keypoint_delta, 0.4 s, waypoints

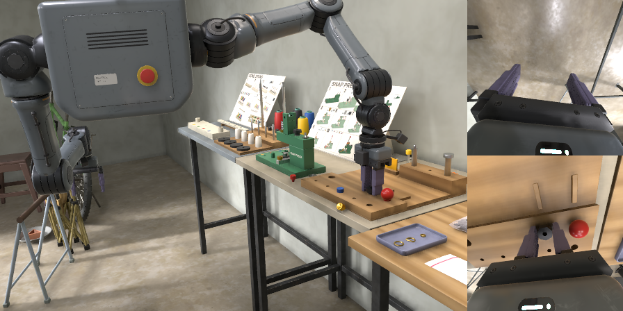R 354 427 1119, 0 100 0, 41 0 -91, 31. L -583 508 1513, 0 100 0, -98 0 -19, 94. Base. Camera 1268, -2 26 96, 100 7 0

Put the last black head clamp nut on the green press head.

R500494500512500473487500530 B500500500
